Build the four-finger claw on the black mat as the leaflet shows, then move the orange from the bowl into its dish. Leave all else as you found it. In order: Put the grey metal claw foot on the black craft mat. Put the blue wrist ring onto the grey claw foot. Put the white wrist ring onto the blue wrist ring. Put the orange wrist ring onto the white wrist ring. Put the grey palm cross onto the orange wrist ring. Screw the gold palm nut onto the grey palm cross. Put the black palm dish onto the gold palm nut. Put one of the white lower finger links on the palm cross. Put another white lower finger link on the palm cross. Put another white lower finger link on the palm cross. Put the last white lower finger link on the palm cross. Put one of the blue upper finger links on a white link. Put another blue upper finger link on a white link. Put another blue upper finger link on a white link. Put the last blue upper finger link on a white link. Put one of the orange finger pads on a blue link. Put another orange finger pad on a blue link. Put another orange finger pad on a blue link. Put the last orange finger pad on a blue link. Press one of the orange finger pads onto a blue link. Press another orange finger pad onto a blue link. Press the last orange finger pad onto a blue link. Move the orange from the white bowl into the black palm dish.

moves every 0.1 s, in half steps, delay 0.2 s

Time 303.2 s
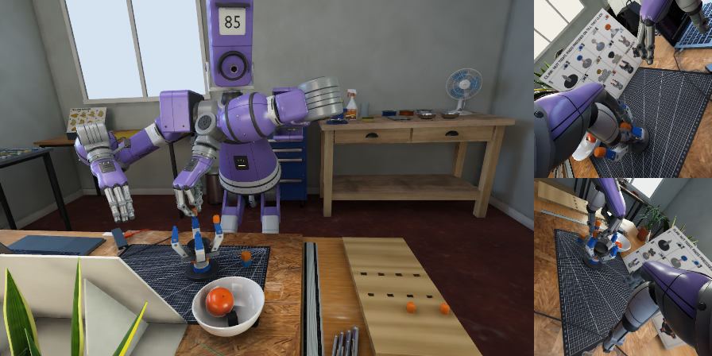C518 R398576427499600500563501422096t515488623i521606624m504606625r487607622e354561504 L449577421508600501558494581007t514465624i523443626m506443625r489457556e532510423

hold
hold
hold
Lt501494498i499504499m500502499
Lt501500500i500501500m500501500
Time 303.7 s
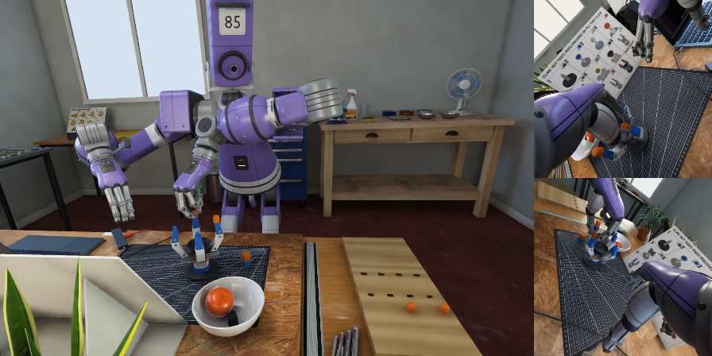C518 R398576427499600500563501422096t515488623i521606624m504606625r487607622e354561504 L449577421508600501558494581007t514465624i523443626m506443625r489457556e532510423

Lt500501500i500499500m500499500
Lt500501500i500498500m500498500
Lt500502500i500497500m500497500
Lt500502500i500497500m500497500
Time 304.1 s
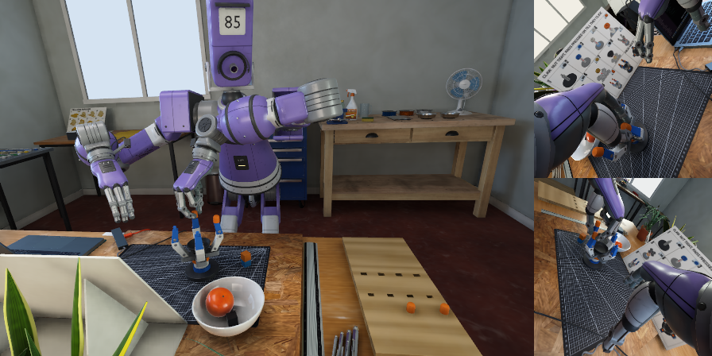C518 R398576427499600500563501422096t515488623i521606624m504606625r487607622e354561504 L449577421508600501558494581010t514467625i524442626m506442626r489457556e531510423

Lt500508500i500491500m500491500r500502504
Lt501506500r500501505
Lr501501505
Lr501501505
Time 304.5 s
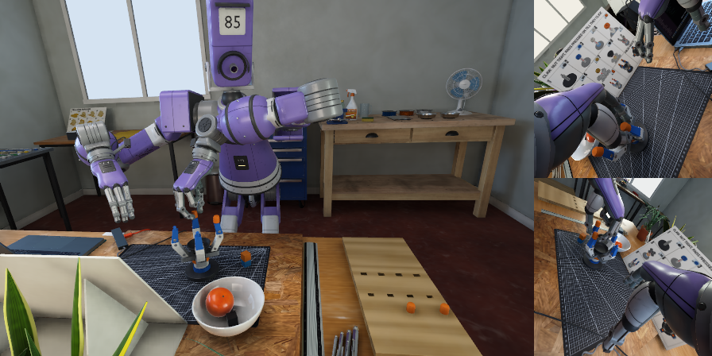C518 R398576427499600500563501422096t515488623i521606624m504606625r487607622e354561504 L449577421508600501558494581024t514473625i524434626m506434626r489458559e532510423

Lr500501505
Lr500501504
hold
hold
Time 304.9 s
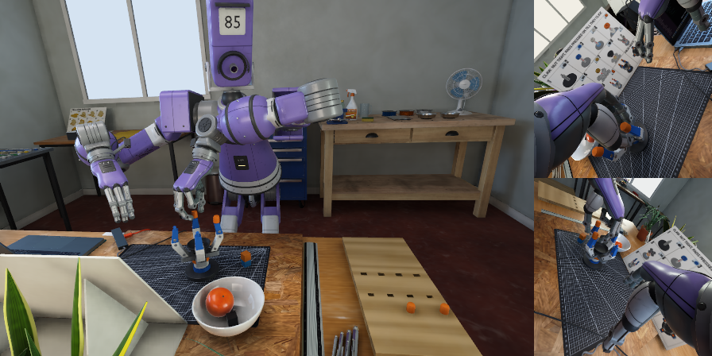C518 R398576427499600500563501422096t515488623i521606624m504606625r487607622e354561504 L449577421508600501558494581027t515475625i524432626m506432626r490460565e532510423

L500498500
L500496500
L504488497
L512478495500498500500
L526472489500496500500
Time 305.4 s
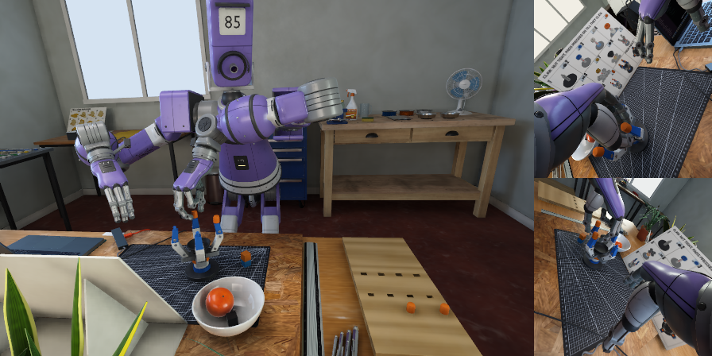C518 R398576427499600500563501422096t515488623i521606624m504606625r487607622e354561504 L449576421508600501558494581028t515475625i524432626m506432626r490460566e532510423

L546470481500494500500e547476518
L567472472500492500500
L583480467500490500500
L596492460499488502500
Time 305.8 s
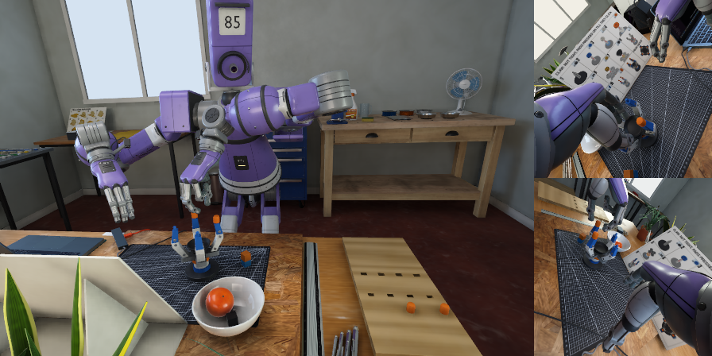C518 R398576427500600500563500422096t515488623i521606624m504606625r487607622e354562504 L458570417508600501554495584028t515475625i524432626m506432626r490460566e542506427

L598502459497488501500
L597510461498488499500e586516547
L597518461500488500500e577516551
L597522461499488502500
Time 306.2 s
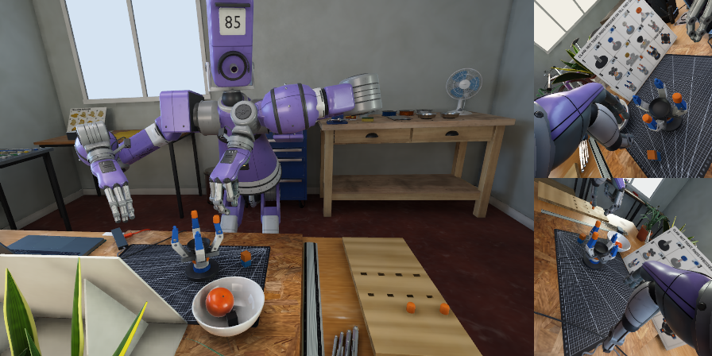C518 R399576427500600500563500422096t515488623i521606624m504606625r487607622e354562504 L479570408506600501547496588028t515475625i524432626m506432626r490460566e563509436

L596524460499488502500
L596526460499488502500
L595528461498488499500e549520553
L596528460498488499500
